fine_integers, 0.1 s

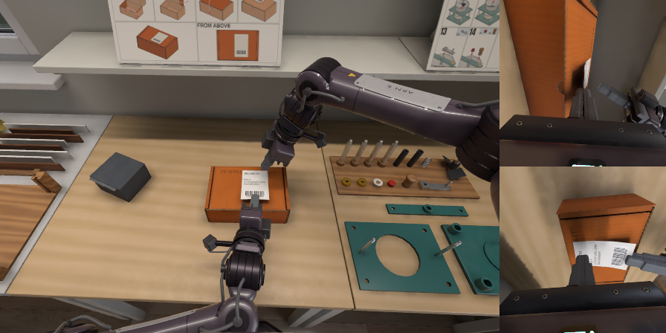R 555 -44 129, 1 34 -94, -100 1 0, 0. L 458 -14 102, 95 -11 -30, 31 0 95, 0. Base. Head 0 51. Camera 132 0 649, 63 0 -78, 0 -100 0
55454,-4415,12851,-20227,20383,3498,0,45750,-1388,10182,14724,13526,9500,0,0,0,0,15,8893

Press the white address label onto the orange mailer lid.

55367,-3754,12176,-20234,20393,3487,0,45739,-1417,10184,14724,13489,9482,7,-7,-7,0,37,8915
